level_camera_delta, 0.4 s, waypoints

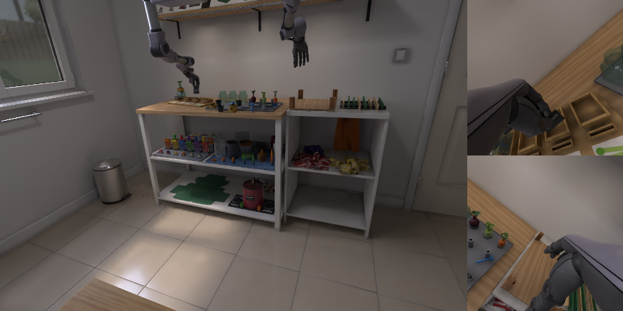R 367 76 1561, 0 100 0, 39 0 92, 96, tips 15 -12 123, 26 105 124, 5 106 125, -16 106 122, -40 102 103. L -302 225 1984, 3 100 5, -50 5 -87, 0, tips 15 -40 124, 21 -55 125, 5 -54 125, -12 -43 56, -28 -40 51. Base. Camera 1206, -2 37 93, 100 6 0

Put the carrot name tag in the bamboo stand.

R501500499500500500500 L501501499500500500500t501487495i499507498m500506497r500500500l500500500 B506517500
